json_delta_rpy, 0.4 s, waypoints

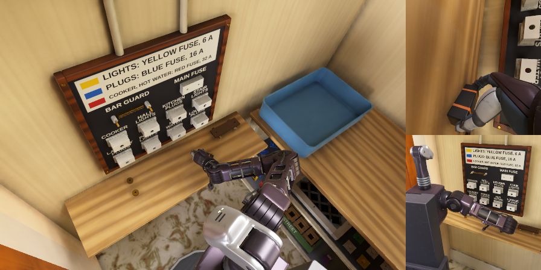R 407 -372 831, 19 -68 -71, 96 28 -1, 74, tips 13 -3 105, 20 84 105, 5 84 105, -8 34 52, -18 33 47. Base. Camera 95 136 1906, 31 -46 -83, -76 -65 8

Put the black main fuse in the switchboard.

{"arm": {"position": {"x": 0.6, "y": -0.2, "z": 3.8}, "rotation": {"roll": 0.0, "pitch": 0.1, "yaw": 0.0}, "grip": 0.74, "thumb": {"thumb_x": 2.0, "thumb_y": 45.5, "thumb_z": -5.1}, "index": {"index_x": -0.9, "index_y": -26.2, "index_z": 1.1}, "middle": {"middle_x": -0.1, "middle_y": -24.1, "middle_z": -2.0}, "ring": {"ring_x": 0.0, "ring_y": 0.0, "ring_z": -2.7}, "little": {"little_x": 0.5, "little_y": 0.5, "little_z": -2.5}}, "base": {"forward": 0.1, "left": 0.0, "turn_left": 0.0}}
